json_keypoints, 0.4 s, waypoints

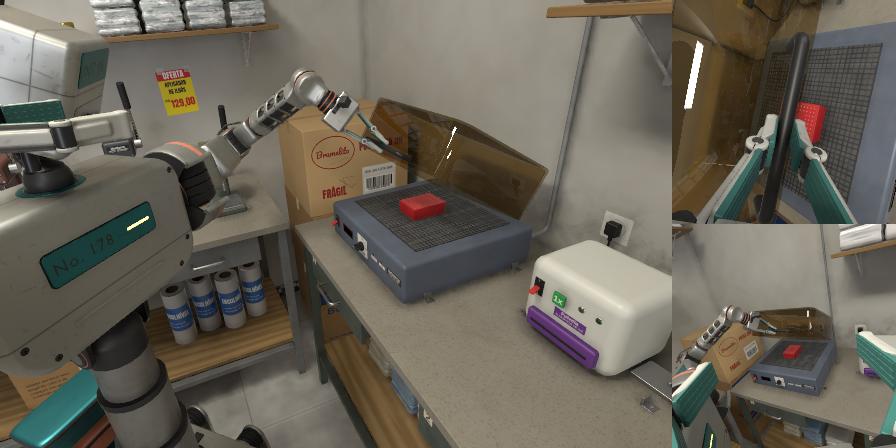R 307 -83 1534, 25 97 -7, 97 -25 -1, 144. L 395 709 1273, 69 27 -67, -49 -50 -71, 15. Camera 725 -390 1613, -36 81 -46, 92 37 -7
{"right": {"points": [277.0, -198.8, 1542.1, 228.0, -62.2, 1534.9, 386.5, -103.8, 1532.7]}, "left": {"points": [311.7, 676.3, 1353.1, 385.8, 699.8, 1260.0, 403.3, 717.6, 1285.1]}}

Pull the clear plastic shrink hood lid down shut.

{"right": {"points": [277.3, -198.6, 1542.2, 228.4, -62.0, 1535.0, 386.9, -103.7, 1532.8]}, "left": {"points": [278.3, 641.2, 1246.0, 349.8, 663.0, 1151.0, 364.8, 678.0, 1170.0]}}
